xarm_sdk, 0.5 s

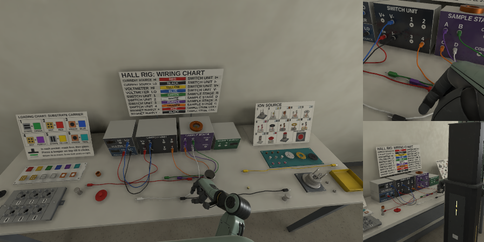R 118 380 64, -50 -2 -86, -1 100 -2, 10, tips 20 36 149, 21 77 150, 8 52 89, -13 48 80. Base. Head 86 42. Camera 36 84 841, 5 74 -67, 100 -7 0
arm.set_servo_cartesian([118.3, 380.2, 63.5, -179.0, -30.3, 179.9])
arm.set_gripper_position(72)
arm.move_thumb(19.9, 35.9, 149.0)
arm.move_index(20.6, 77.2, 150.3)
arm.move_middle(8.1, 52.4, 89.2)
arm.move_ring(-13.3, 48.2, 79.5)
base.move(0.0, 0.0, 0.0)
head.move(85.9, 41.9)

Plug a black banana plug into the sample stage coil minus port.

arm.set_servo_cartesian([96.7, 388.7, 50.2, -179.0, -30.1, 179.9])
arm.set_gripper_position(73)
arm.move_thumb(20.2, 35.7, 148.5)
arm.move_index(20.6, 77.8, 150.7)
arm.move_middle(8.1, 52.4, 89.4)
arm.move_ring(-13.4, 48.9, 79.6)
base.move(0.1, 0.0, 0.0)
